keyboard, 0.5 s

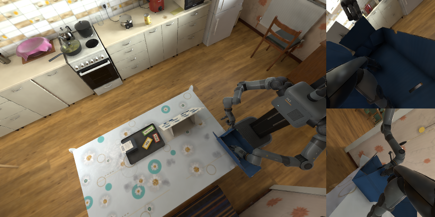R 506 1261 450, -27 90 -34, 56 -14 -81, 72, tips 17 -13 122, 29 108 123, 6 44 75, -13 40 67. L 579 1386 209, -7 100 -4, 53 0 -85, 96, tips 17 13 122, 29 -106 123, 6 -107 124, -18 -107 121. Base. Camera 1403, -6 89 44, 100 7 0

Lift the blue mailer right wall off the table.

R> d18 f20 s39 i15 e2 l4 x1 index 0 -2 0
